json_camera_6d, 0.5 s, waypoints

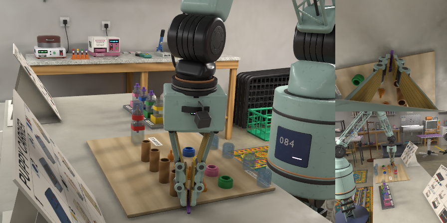R 45 180 792, -3 94 33, -100 -1 -5, 7. Base. Camera 418, 3 -96 -26
{"arm": {"position": [0.045, 0.180, 0.792], "rotation": [0.043, 0.331, -0.943, -0.999, -0.013, -0.050], "gripper": 0.007}, "base": [0.000, 0.000, 0.000]}

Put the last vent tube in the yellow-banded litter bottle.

{"arm": {"position": [0.043, 0.120, 0.780], "rotation": [0.026, 0.335, -0.942, -0.999, -0.023, -0.036], "gripper": 0.000}, "base": [0.000, 0.000, 0.000]}
